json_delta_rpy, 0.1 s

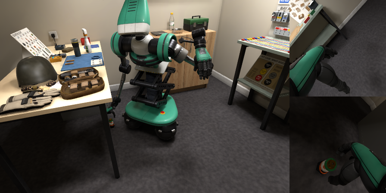R 221 -402 129, -2 5 -100, 49 -87 -6, 70, tips 15 5 124, 24 90 125, 6 90 125, -10 40 66, -22 39 60. L 346 477 821, 0 1 -100, -85 -53 0, 96, tips 15 12 123, 21 -106 124, 4 -106 125, -12 -107 122, -28 -104 102. Base. Camera 1261 664 1207, -74 -44 -51, -49 87 -5

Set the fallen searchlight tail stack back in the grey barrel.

{"right": {"position": {"x": -0.3, "y": 0.4, "z": -0.3}}}
